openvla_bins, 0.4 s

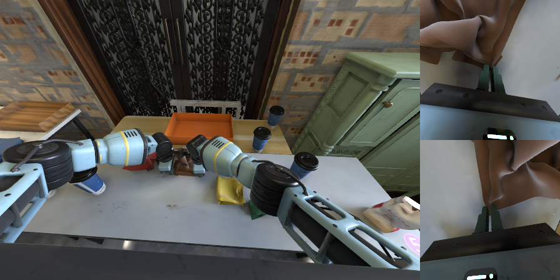R -48 170 702, 0 71 71, -3 -71 71, 7. L -197 161 711, 0 71 71, 2 71 -71, 6. Base. Head 3 45. Camera 630, 0 -71 -71

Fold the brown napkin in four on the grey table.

128 128 128 127 128 128 9 128 126 130 129 129 127 8 128 128 128 128 128
